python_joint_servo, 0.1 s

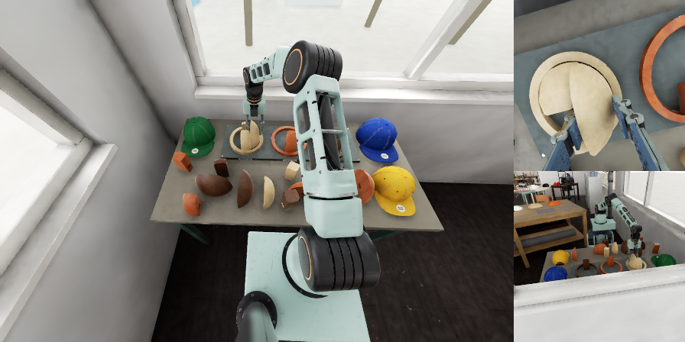R joints -5 59 20 67 -21 57 27, 633 171 98, -1 -1 -100, 1 -100 1, 43. Torso joints 409. Base. Camera -11 138 730, 53 2 -85, 4 -100 0
arm.servo_j([-0.090, 1.028, 0.348, 1.178, -0.358, 1.003, 0.469])
arm.gripper.move(0.043)
torso.move(0.409)
base.move(0.000, 0.000, 0.000)

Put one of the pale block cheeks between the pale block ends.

arm.servo_j([-0.091, 1.035, 0.346, 1.178, -0.359, 0.993, 0.470])
arm.gripper.move(0.030)
